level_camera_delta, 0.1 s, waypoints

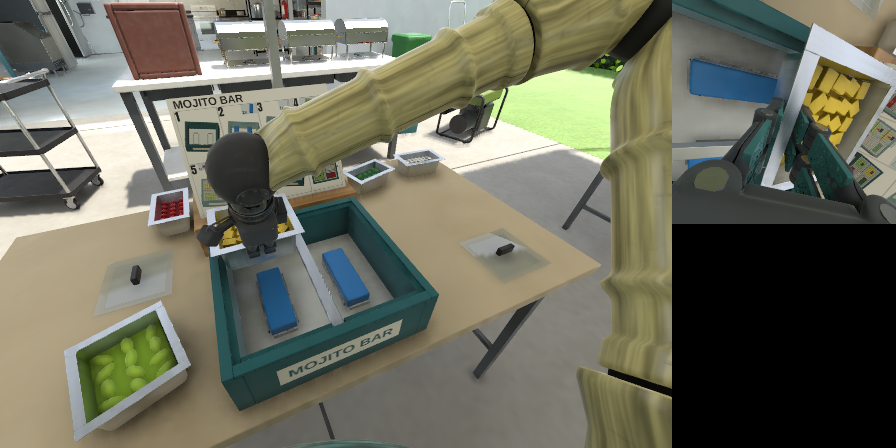R -147 365 390, -17 90 41, -35 -44 83, 13. Base. Head -8 39. Camera 537, 0 63 78, 100 0 0

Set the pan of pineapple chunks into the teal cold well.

R501498499501499501487 B500500500 E505501
